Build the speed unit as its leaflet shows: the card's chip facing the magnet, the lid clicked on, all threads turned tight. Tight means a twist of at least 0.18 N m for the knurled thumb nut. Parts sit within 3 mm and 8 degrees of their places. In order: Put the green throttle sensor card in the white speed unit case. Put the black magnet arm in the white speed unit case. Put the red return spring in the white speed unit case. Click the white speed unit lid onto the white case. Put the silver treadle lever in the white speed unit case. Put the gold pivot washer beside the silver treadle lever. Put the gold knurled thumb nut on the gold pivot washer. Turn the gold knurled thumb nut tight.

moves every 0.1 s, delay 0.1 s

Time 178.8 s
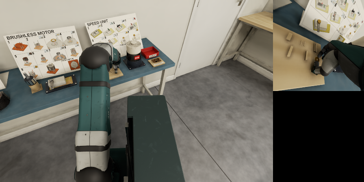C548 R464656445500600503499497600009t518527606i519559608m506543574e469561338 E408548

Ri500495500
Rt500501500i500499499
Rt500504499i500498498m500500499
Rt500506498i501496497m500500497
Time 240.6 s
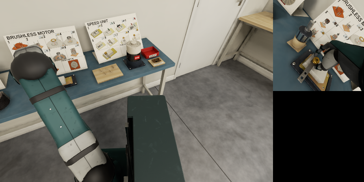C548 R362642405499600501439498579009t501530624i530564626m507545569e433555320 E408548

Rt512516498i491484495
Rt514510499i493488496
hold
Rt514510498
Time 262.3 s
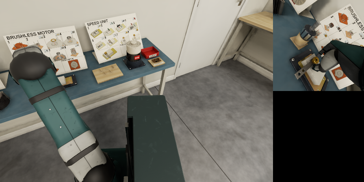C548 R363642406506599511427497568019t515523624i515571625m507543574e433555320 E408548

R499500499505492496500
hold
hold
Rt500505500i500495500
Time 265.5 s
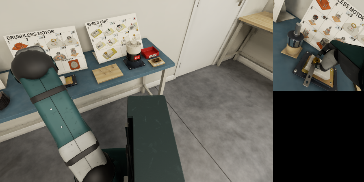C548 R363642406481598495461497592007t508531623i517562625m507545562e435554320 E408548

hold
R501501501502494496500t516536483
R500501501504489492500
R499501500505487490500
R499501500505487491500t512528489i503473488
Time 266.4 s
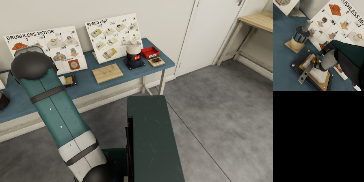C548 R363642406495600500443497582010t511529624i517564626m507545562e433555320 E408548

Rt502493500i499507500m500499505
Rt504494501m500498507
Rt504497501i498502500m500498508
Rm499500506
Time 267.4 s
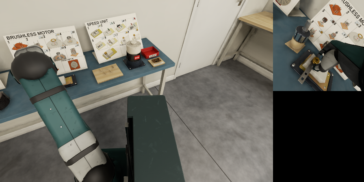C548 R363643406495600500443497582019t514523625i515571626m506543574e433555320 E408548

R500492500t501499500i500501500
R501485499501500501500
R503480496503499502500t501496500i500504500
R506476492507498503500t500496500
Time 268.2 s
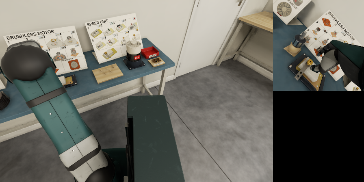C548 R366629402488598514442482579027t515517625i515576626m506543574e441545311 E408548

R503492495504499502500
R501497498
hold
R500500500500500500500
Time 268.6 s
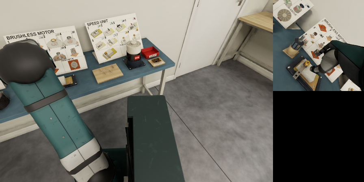C548 R367624400484597521441474577031t515515625i515579626m506543574e444541306 E408548

hold
hold
hold
hold
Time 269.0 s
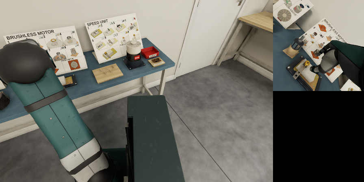C548 R368624400484597521441474577031t515515625i515579626m506543574e444541306 E408548

hold
hold
hold
hold
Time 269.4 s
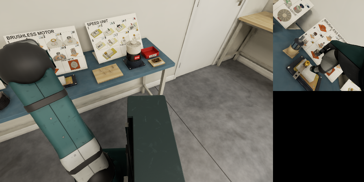C548 R368624400484597521441474577031t515515625i515579626m506543574e444541306 E408548

done
